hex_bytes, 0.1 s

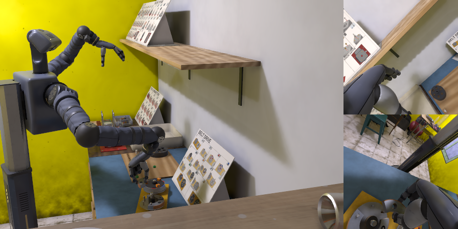R -146 689 1479, 14 99 1, -99 14 10, 13, tips 15 26 124, 15 64 126, 7 45 63, -10 42 56, -22 42 51. L -332 236 2053, 23 97 10, -96 24 -12, 96, tips 15 12 123, 21 -106 124, 4 -106 125, -13 -107 122, -28 -104 102. Camera 1609, 0 26 97, 100 1 0

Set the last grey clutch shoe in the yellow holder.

86F8038878097ED756FFF800800800800800800800800800800800800800800800800800800800800800000800800800800800800800800800800800800800800800
